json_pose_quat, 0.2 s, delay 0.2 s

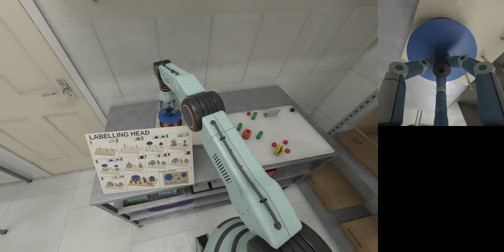R 677 176 975, 0 0 -100, -99 17 0, 25, tips 0 -20 146, 19 11 146, -18 10 146. Base. Head -12 50. Camera 44 194 1564, 63 -14 -76, -21 -98 0
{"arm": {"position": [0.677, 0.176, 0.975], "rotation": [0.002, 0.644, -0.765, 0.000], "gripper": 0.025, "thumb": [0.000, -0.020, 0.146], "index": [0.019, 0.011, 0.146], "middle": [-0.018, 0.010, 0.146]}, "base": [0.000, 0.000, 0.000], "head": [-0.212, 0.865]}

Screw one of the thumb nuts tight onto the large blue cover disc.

{"arm": {"position": [0.677, 0.176, 0.965], "rotation": [0.001, 0.644, -0.765, 0.000], "gripper": 0.010, "thumb": [0.000, -0.013, 0.144], "index": [0.009, 0.006, 0.142], "middle": [-0.009, 0.006, 0.142]}}
